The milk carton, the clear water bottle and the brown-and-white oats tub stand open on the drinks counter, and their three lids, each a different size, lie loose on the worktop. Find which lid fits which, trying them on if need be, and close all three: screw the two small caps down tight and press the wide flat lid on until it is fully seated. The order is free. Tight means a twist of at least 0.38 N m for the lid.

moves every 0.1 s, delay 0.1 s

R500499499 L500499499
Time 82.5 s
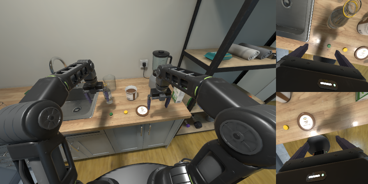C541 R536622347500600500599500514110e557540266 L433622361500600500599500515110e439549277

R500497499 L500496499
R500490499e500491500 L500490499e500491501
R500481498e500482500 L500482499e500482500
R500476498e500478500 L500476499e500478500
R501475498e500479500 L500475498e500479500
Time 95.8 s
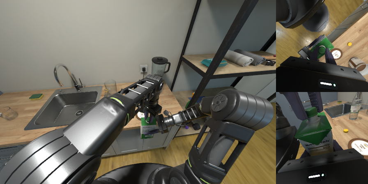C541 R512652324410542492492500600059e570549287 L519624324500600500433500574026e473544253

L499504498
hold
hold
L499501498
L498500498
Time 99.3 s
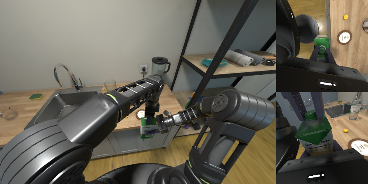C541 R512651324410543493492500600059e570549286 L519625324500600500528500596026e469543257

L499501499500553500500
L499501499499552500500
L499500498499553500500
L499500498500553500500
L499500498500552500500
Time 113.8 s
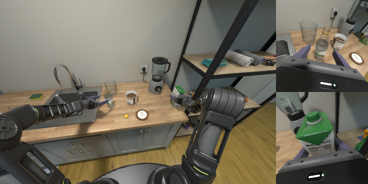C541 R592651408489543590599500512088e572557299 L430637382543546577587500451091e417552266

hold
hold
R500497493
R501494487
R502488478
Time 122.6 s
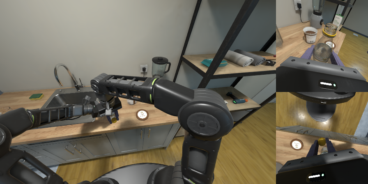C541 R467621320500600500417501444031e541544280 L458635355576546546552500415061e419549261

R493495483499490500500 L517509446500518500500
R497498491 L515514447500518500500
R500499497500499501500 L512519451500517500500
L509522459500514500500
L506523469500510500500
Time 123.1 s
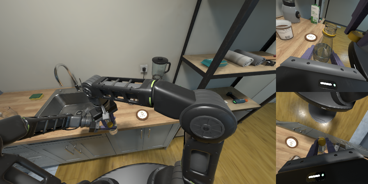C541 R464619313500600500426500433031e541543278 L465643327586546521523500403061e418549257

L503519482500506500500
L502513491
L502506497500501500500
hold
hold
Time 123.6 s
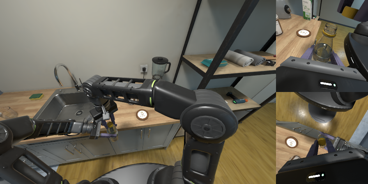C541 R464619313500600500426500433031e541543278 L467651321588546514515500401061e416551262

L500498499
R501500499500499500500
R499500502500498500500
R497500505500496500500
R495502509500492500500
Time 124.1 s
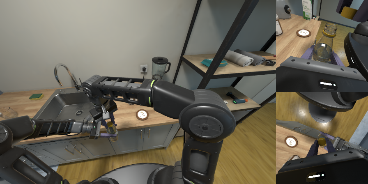C541 R463619314500600500427500432031e540543279 L466651321588546514515500401061e416551262

R493503512500489500500
R493505512500489500500
R494506508501492501500
R497505504501496501500
R501503501
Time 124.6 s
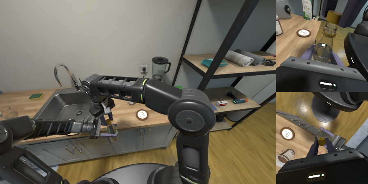C541 R460622320500600500440500420031e536546283 L466651321588546514515500401061e416551262

hold
R501500499
hold
hold
R501501499
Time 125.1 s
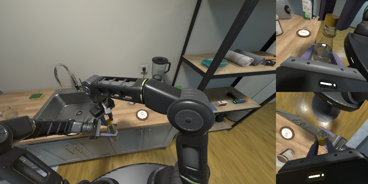C541 R460623320500600500440500420031e535546283 L466651321588546514515500401061e416551262

R501504499
R501506499
R501506498
hold
R501501499
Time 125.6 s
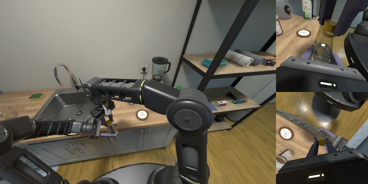C541 R459625320500600500440500420031e535546283 L466651321588546514515500401061e416551262

R501500499
hold
R501500499500503500500
R501500499500522500500
R501500499500543500500
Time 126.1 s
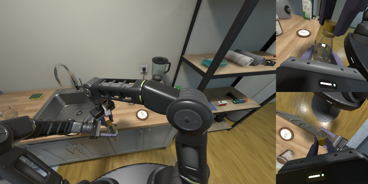C541 R459626320500600500435500424031e535546284 L466651321588545514515500401061e416551262

R501500499500552500500e495497491
R501500499500553500500
R501500498500554500500
R501500499500554500500
R501499499500553500500
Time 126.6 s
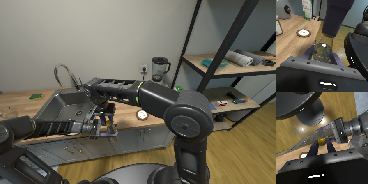C541 R459626320500600500401500512031e533545280 L466651321588545514515500401061e416551263

R501499499500554500500
R501500499500554501500e494499490
R501500499500553501500
R501499498500553500500
R501499499500554500500
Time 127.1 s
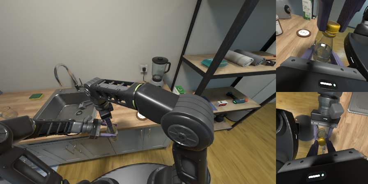C541 R460626320500600500458500591031e531544275 L466651321588546514515500401061e416551262

R501499499500554501500
R501499499500553501500
R501499499500553500500e492500490
R501499499500554500500
R500499499500554501500
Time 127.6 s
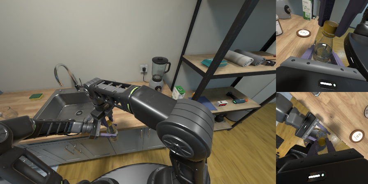C541 R460626320500600500556500583031e527544271 L466651321588545514515500401061e416551262

R501499499500554501500
R501499499500553500500e490501489 L502499499
R501499499500553500500
R501498499500553501500
R501498499500552501500
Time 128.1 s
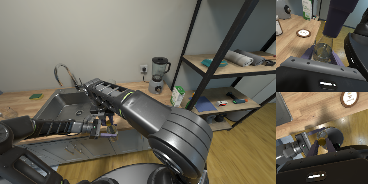C541 R460626320500600500600500496031e523545265 L466651321588545514515500401061e416551263

R501498499500545500500e490503489
R501498499500538500500
R501499499501535500500
R501499500501532500500
R501498499500521500500
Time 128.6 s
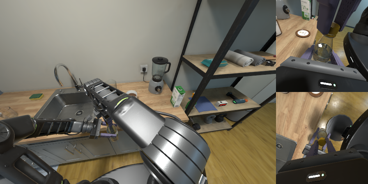C541 R459626320501600500570500429031e519546260 L467651321588546512513500401061e416552263

hold
hold
hold
R502498499500502501522
hold
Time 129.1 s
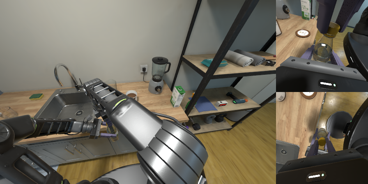C541 R459626320501600500562500422031e517546259 L467651321588546512513500401061e416552263

hold
hold
R501499499
hold
hold
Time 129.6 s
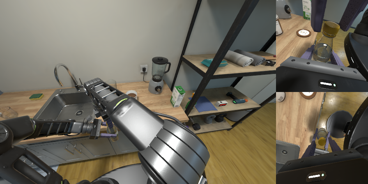C541 R459626320500600500561500421053e518546259 L467651321588546514516500401061e416551262

hold
hold
hold
hold
R501495499
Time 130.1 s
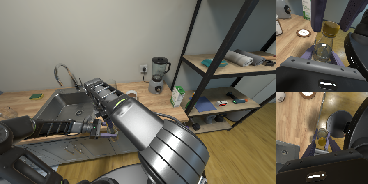C541 R460626320500600500561500421053e518546259 L467651321588546514515500401061e416551262

R503491499
R509490501499500500500
R516492503497499501496
R525500506495499503500
R534509509494498505494 L501497500
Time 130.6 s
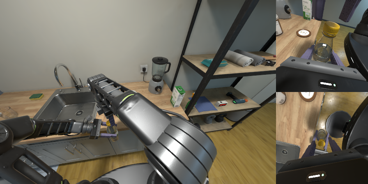C541 R464622321499600497561498421053e521545260 L467651321588546514515500401061e416551263

R540517510492497507500 L501492501
R542523510491497509495e527495516 L500486504500498500500
R540527510491497513500e528497518 L499479514500495500500
R538528510492498516496 L497474525500492500500
R536529509495498520500 L495475536500488500500
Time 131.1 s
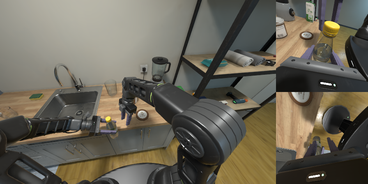C541 R485634327481596481566498425040e535542269 L466644326587546518521500402061e417550259

R534530507497498523500 L491478545500485500500
R531530506501499525500 L488483549501483500500
R528528506505500526496 L486488550501483500500
R526525505508501525500 L484492549500483500500
R524522504511502523500 L482496550500483500500
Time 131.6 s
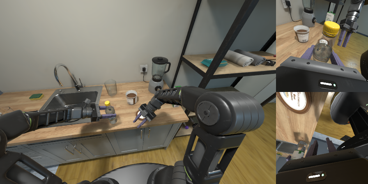C541 R501651331441578480561528426035e553543279 L459635351578546542547500412061e418549258

R522520503514503522500 L480500550500483500500e502505519
R521519502517505520500 L479503550500483500500
R521517502519506518500 L479506549500483501500
R521515501520506517500 L479508548500483501500
R520513501520507514500 L480509547501483500500
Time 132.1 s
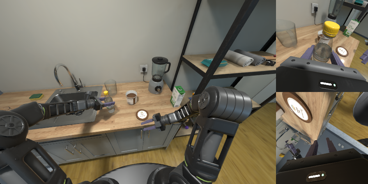C541 R513661333414551506537568437035e563549291 L448637379562546564572500431061e418552269

R519512500520508512500e522526528 L482511545501483500500
R518510499519508510500e529528522 L485512535500486501500
R517509499517508508500e533529517 L489513524500490501500
R516508498517508506500e535529512 L494512512500494500500
R516507498517509505500e537532508 L497512504
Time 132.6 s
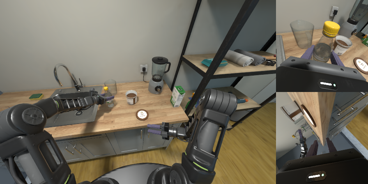C541 R522667333409527533513591461035e576564304 L441644398545546577587500450061e418559280

R517507498517509505500e539534503 L498508500
R517507497517509504500e544537494 L499505499500500500529
R516506497516509503500e545536486 L500502498
R515505498515509502500e541533481
R511504499511507501500e529525484
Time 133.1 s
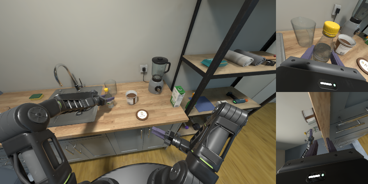C541 R531672333416506553501600491035e598582304 L440648399544546577587500451061e418561283

R507502499507504501500e517516489
R503500499503502500500
hold
hold
hold
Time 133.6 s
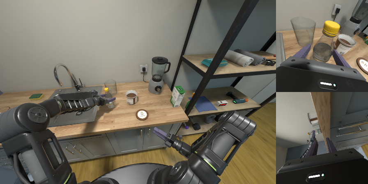C541 R534672333419500559500600500035e607590299 L440647399544546577587500451090e418561283

hold
hold
R498500498
hold
hold
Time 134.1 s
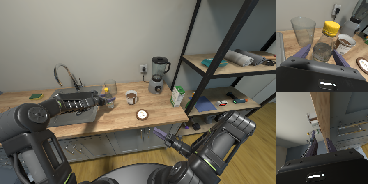C541 R533672333419500558500600500035e607590299 L440647399544546577587500451090e418561283

hold
L497496495
L494493489
L490488481
L487485474500500500497
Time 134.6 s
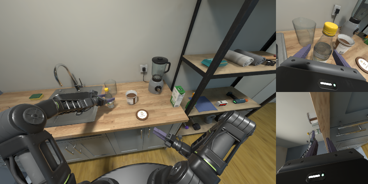C541 R533672333419500558500600500035e607590299 L438646396544546577587500451090e417560280

L487483467499501501500
L492483463496502502500
L505486464493504504489
L519491467490506506481
L533498472489507507500
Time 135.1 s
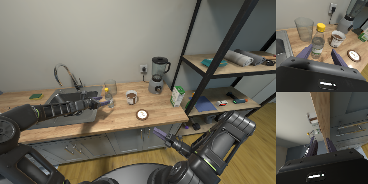C541 R533672333419500558500600500035e607590299 L437637379544553572585500448074e418551265

L543503478489507507489
L549506485490507507500
L551507491491507507492
L551510495492507506500
L551511498493506505492
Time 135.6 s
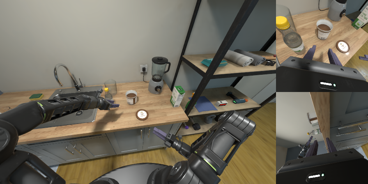C541 R533672333419500558500600500035e607590299 L461640370544571555578500437051e425546261

L550511500494506505500
L550512500495506505495e529501523
L549513502495506505500
L549514503496507504500
L548516504496508504500
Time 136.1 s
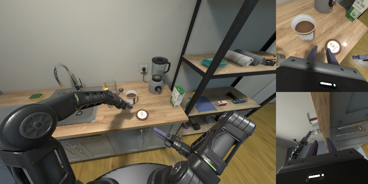C541 R533673333419500559500600500035e607590299 L489648371543580541570500428038e438547273

L546518503496509505500
L541519502497509505500
L534518501497508504500
L523514500498507502500
L514509500499505501500
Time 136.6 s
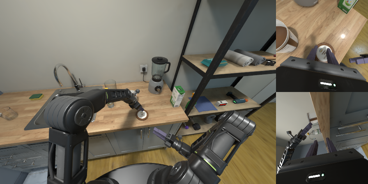C541 R533673333419500559500600500035e607590299 L511658373541587528557500418038e455554286

L505504499
hold
L499499499
hold
L499500499
L499505499
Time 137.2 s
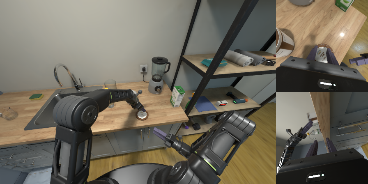C541 R533673333419500558500600500035e607590299 L514660373541587527555500416038e457556288

L498512499
L497519499
L497523499
L498518499
L499510498
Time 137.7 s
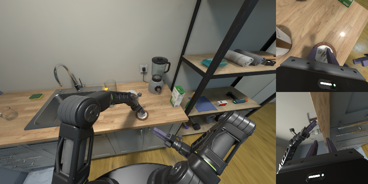C541 R533673333419500558500600500035e607590299 L513668373541587527555500416038e457559292

L500503493
L501503485
L503503478e504493491
L504503474e503491489
L504503473499501501500
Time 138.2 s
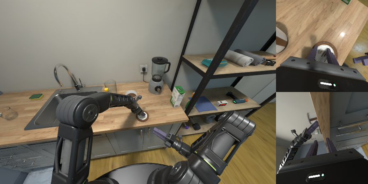C541 R533673333419500558500600500035e607590299 L514670369542587528555500416037e457558290

L503503473
L503503472
L504503472
L503503478
L502504484
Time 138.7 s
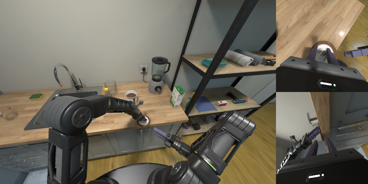C541 R533673333419500558500600500035e607590299 L516670356542587527555500416037e456553284

L501503490
hold
hold
L499503496
hold
L500503495
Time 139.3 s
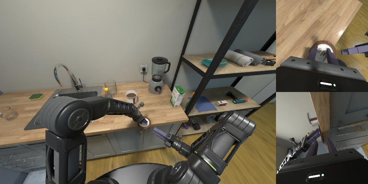C541 R533673333419500558500600500035e607590299 L517670353541587527554500416038e456552283

L500503493
L500503492
L500503492
hold
hold
